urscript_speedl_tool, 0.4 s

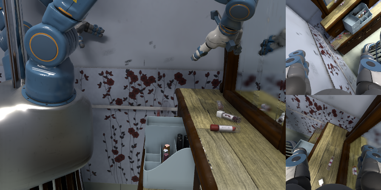R 244 50 796, 0 61 79, 96 -22 17, 115, tips 0 -72 116, 15 70 117, -15 70 117. L -252 22 1184, 77 61 -17, -50 41 -77, 115, tips 0 72 116, 15 -71 117, -15 -71 117. Camera 473, 0 25 97, 100 -2 0

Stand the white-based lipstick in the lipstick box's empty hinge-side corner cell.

speedl(in_tool([-0.004, -0.002, 0.000, -0.02, -0.05, 0.10]), a=5) # right
rq_move(30) # right
set_thumb([0.000, 0.027, 0.000]) # right
set_index([0.000, -0.030, 0.000]) # right
set_middle([0.000, -0.030, 0.000]) # right
speedl(in_tool([0.001, -0.001, -0.001, -0.03, -0.05, -0.04]), a=5) # left
rq_move(30) # left
set_thumb([0.000, -0.030, 0.000]) # left
set_index([0.000, 0.031, 0.000]) # left
set_middle([0.000, 0.031, 0.000]) # left
